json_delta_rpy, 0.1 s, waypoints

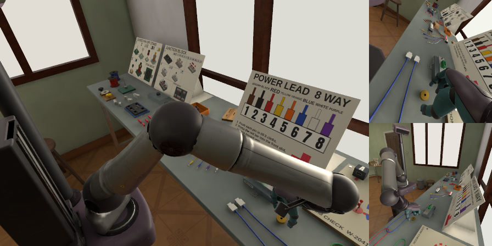R 471 -267 35, 0 1 -100, 25 97 0, 32, tips 15 14 125, 15 79 126, 6 44 75, -10 40 66, -22 39 60. Base. Camera 70 -522 650, 38 75 -53, 85 -51 -12

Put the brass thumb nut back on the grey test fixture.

{"arm": {"position": {"x": 0.1, "y": 0.6, "z": -2.6}, "grip": 0.32, "thumb": {"thumb_x": 0.1, "thumb_y": 2.4, "thumb_z": 0.0}, "index": {"index_x": 0.0, "index_y": -2.4, "index_z": 0.0}, "middle": {"middle_x": 0.0, "middle_y": -0.4, "middle_z": -1.4}, "ring": {"ring_x": 0.4, "ring_y": 0.5, "ring_z": -1.4}, "little": {"little_x": 0.4, "little_y": 0.0, "little_z": -0.9}}, "base": {"forward": 0.2, "left": 0.2, "turn_left": 0.0}}
